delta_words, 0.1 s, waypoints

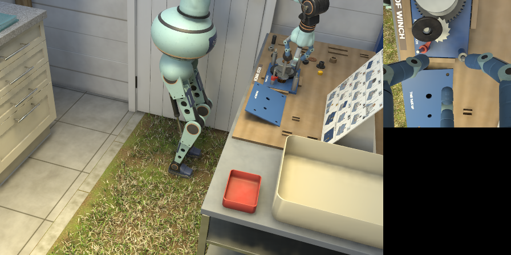R 476 744 1529, -3 97 24, 69 19 -70, 53, tips 0 -35 147, 30 17 147, -30 18 147. Base. Camera 1755, 5 59 80, 100 -8 0

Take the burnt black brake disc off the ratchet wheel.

R left 5 up 10 away 27 tipaway 13 tipleft 1 open 1t500500500i500500500m500500500 B500500500
